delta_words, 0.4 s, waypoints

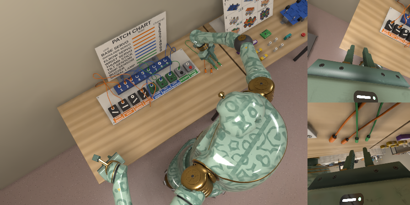R 397 1354 789, 64 66 -40, 54 -1 84, 26. L -201 1163 155, -36 87 35, 70 0 72, 26. Base. Camera 1412, 1 93 36, 100 -1 0

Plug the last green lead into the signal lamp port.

R right 11 down 42 near 9 ccw 1 tipright 1 L right 0 B500500500
